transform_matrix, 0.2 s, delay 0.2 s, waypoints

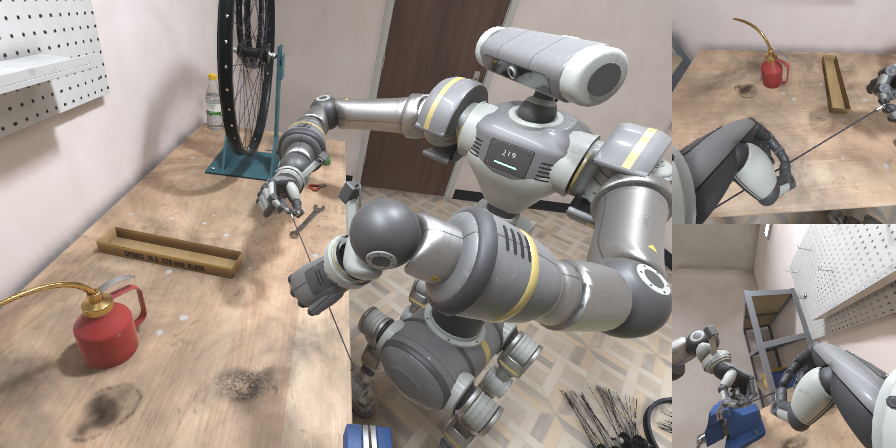R 603 -180 1087, 30 91 -28, 87 -14 48, 0, tips 15 30 91, 16 45 92, 6 37 58, -8 34 51, -18 34 46. L 644 -54 1046, -58 -32 -75, -79 42 44, 0, tips 14 -33 90, 16 -43 91, 6 -37 57, -8 -34 51, -18 -34 47. Camera 938 215 1413, -64 -55 -54, -71 69 13
right matrix: -0.398 0.867 0.301 0.603 0.389 -0.138 0.911 -0.180 0.831 0.479 -0.282 1.087; gripper: 0.000; thumb: 0.015 0.030 0.091; index: 0.016 0.045 0.092; middle: 0.006 0.037 0.058; ring: -0.008 0.034 0.051; little: -0.018 0.034 0.046
left matrix: -0.171 -0.793 -0.584 0.644 -0.851 0.418 -0.318 -0.054 0.497 0.442 -0.747 1.046; gripper: 0.000; thumb: 0.014 -0.033 0.090; index: 0.016 -0.043 0.091; middle: 0.006 -0.037 0.057; ring: -0.008 -0.034 0.051; little: -0.018 -0.034 0.047

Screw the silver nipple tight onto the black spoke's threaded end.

right matrix: -0.401 0.864 0.303 0.604 0.387 -0.140 0.911 -0.180 0.830 0.483 -0.279 1.087; thumb: 0.015 0.031 0.090; index: 0.016 0.043 0.091; middle: 0.006 0.036 0.059; ring: -0.008 0.034 0.053; little: -0.018 0.034 0.047
left matrix: -0.177 -0.793 -0.583 0.644 -0.850 0.422 -0.316 -0.055 0.497 0.440 -0.748 1.046; thumb: 0.014 -0.035 0.089; index: 0.016 -0.040 0.089; middle: 0.005 -0.037 0.057; ring: -0.008 -0.035 0.051
